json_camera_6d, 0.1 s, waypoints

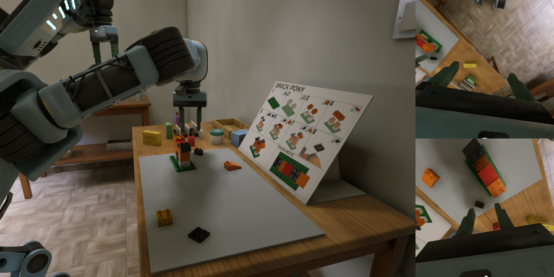R -60 -41 890, -1 96 29, -100 -3 7, 45. L -368 -276 928, 0 95 30, -77 -19 61, 110. Base. Camera 347, 0 -95 -30
{"right": {"position": [-0.060, -0.041, 0.890], "rotation": [-0.073, 0.291, -0.954, -0.997, -0.028, 0.068], "gripper": 0.045}, "left": {"position": [-0.368, -0.276, 0.928], "rotation": [-0.638, 0.232, -0.734, -0.770, -0.189, 0.610], "gripper": 0.110}, "base": [0.000, 0.000, 0.000]}

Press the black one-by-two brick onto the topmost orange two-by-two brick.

{"right": {"position": [-0.041, -0.018, 0.914], "rotation": [-0.345, 0.271, -0.899, -0.938, -0.102, 0.330], "gripper": 0.045}, "left": {"position": [-0.368, -0.276, 0.928], "rotation": [-0.639, 0.232, -0.734, -0.770, -0.189, 0.610], "gripper": 0.110}, "base": [0.000, 0.000, 0.000]}
